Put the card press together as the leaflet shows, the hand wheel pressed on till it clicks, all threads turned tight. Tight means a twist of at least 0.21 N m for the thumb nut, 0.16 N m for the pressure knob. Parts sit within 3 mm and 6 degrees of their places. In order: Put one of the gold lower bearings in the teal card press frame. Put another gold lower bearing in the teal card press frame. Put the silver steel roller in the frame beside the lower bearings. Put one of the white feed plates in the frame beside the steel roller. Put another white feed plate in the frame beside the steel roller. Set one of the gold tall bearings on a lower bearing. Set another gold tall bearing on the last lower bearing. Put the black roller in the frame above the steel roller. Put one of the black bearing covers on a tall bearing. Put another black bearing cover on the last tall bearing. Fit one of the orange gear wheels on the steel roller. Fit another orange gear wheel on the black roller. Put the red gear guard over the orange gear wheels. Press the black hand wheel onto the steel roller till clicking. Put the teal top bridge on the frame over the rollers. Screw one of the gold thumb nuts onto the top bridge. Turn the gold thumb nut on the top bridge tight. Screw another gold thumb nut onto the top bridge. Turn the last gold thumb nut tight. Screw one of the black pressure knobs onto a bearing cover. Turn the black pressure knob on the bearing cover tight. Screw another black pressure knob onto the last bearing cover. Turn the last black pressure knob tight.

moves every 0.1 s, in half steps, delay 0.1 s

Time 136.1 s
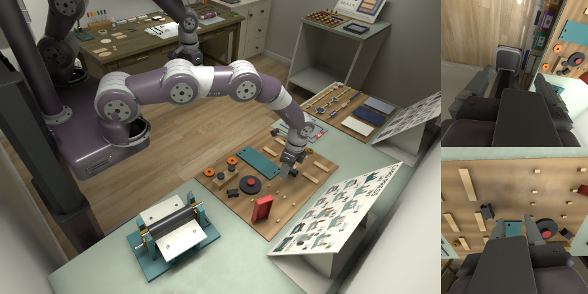C543 R572693416500600500441500419043e518591406 L478636480500600500570500429094e423537469

B521500501
B533500501
B537500501
B534500501
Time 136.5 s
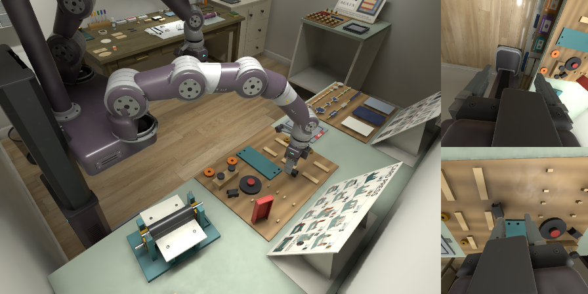C543 R582693427500600500441500419043e527591415 L489637491500600500570500429094e432537478

B522500501
hold
hold
hold
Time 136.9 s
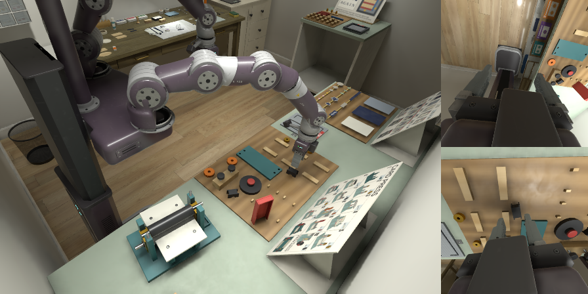C543 R585692429500600500441500419043e531589419 L490636493500600500570500429094e435537482

hold
hold
hold
hold
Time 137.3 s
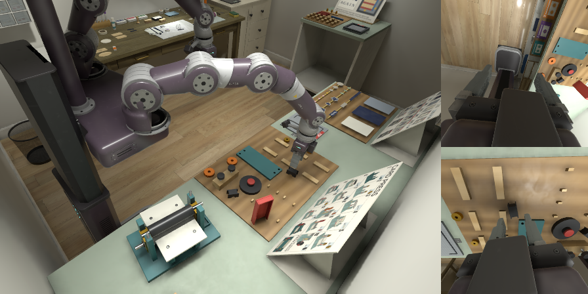C543 R585693430500600500441500419043e531591419 L491637493500600500570500429094e436538482

R493494497
hold
hold
R497526502
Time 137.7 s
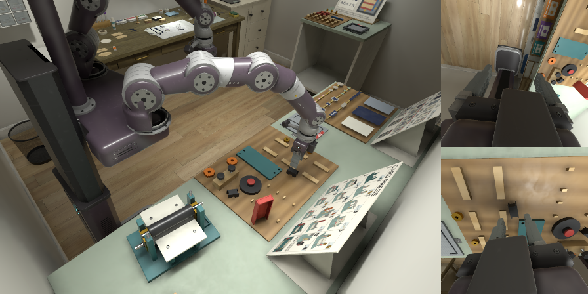C543 R584692429500600500441500419043e531591419 L490636493500600500570500429094e436537482

R498552504
R498550501
R497536500
R497526500
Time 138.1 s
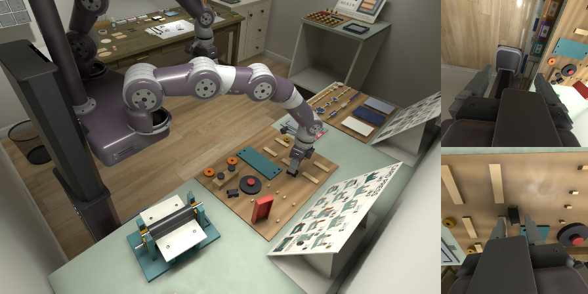C543 R585703430500600500441500419043e531601420 L491637493500600500570500429094e436537482

R494520499
R496510501
hold
hold
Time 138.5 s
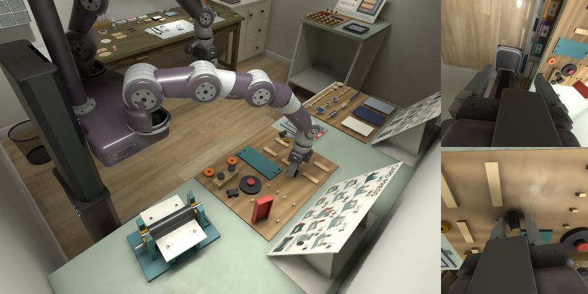C543 R584706430500600500441500419043e531604420 L490637493500600500570500429094e436537482

R497496500500500500460
R497496500500500500460
R497498500500500500472
R497498500
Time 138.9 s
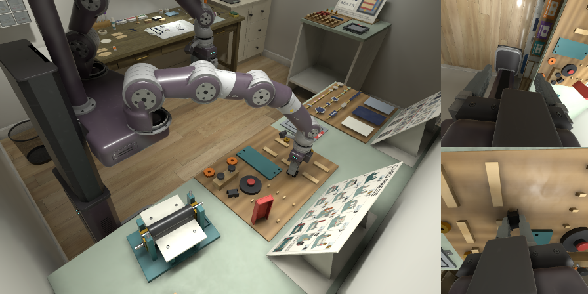C543 R584706430500600500441500419023e531604420 L490637493500600500570500429094e436537482

hold
hold
R484462492500502497500
R466430480500504497500
R440432464501506502500
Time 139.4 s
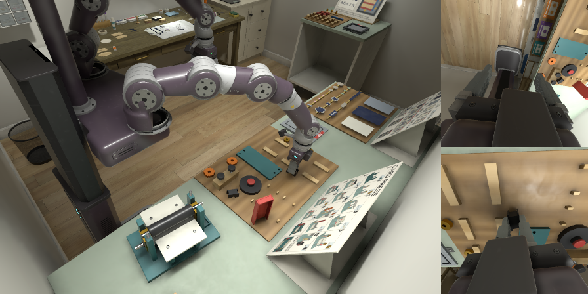C543 R581699428502600500440501420023e531592419 L491637493500600500570500429094e436537482

R419450452500508503500
R410460447500508503500
R409462445500508503500
R409462445498510504500
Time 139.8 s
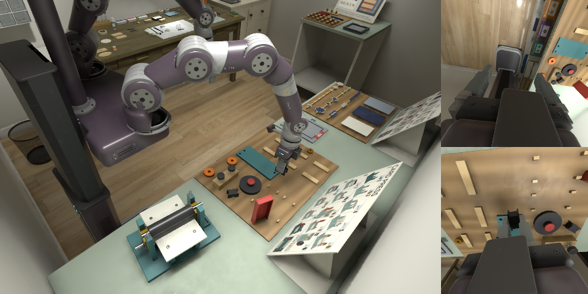C543 R563689417501600501435502424023e526572412 L490637493500600500570500429094e436537482

R407462446497510502500
R407462446498508501500
R409462445500508503500
R410462447500508503500
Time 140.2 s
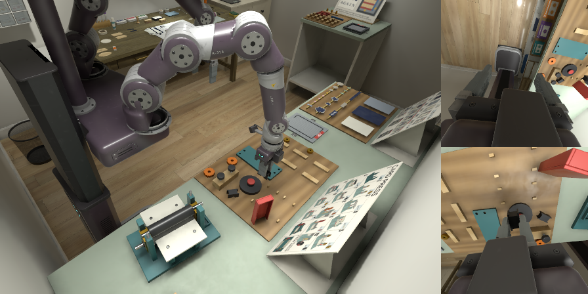C543 R542680403501600500430501429023e518558405 L490637493500600500570500429094e436537482

R409462445500508503500
R409464445500510503500
R407462446498510501500
R408462448498508501500
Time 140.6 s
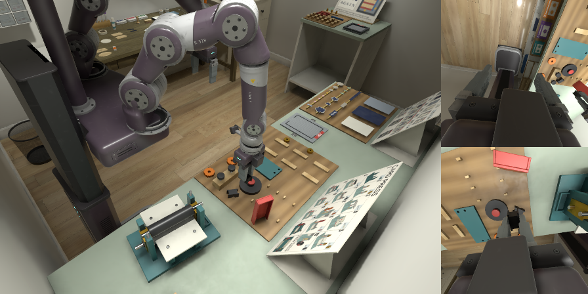C543 R523672391501600500425501434023e507547395 L490637493500600500570500429094e436537482

R410462447500508503500
R409464445500510503500
R410464447498508501500
R410462447500508503500e437462457 Le500502500
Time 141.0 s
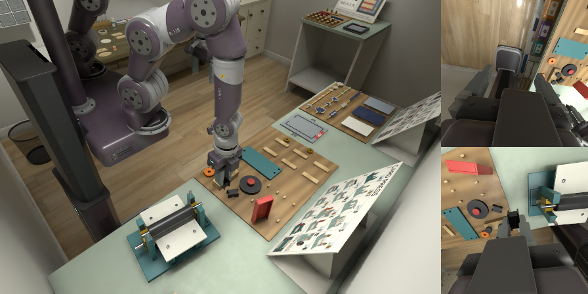C543 R503664379501600499421501439023e494539386 L490637493500600500570500429094e436537482

R413466447500508503500
R428492455501508502500
R445518465
R470536479498502501500
